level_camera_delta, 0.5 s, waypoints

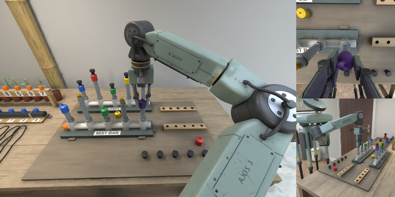R -23 300 401, 0 100 0, 100 0 3, 27. Base. Head 0 35. Camera 487, 0 58 82, 100 0 0

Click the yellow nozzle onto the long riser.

R500497500500500500513 B500500500 E501499
